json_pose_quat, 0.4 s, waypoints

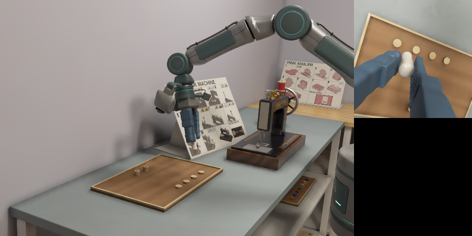R 657 -9 131, -22 25 -94, 36 92 16, 19. Base. Camera 593 1364 521, 8 -97 -23, -99 -10 5
{"arm": {"position": [0.657, -0.009, 0.131], "rotation": [0.131, -0.169, -0.971, -0.104], "gripper": 0.019}, "base": [0.000, 0.000, 0.000]}

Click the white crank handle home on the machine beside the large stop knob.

{"arm": {"position": [0.650, -0.010, 0.133], "rotation": [0.136, -0.170, -0.970, -0.103], "gripper": 0.012}}
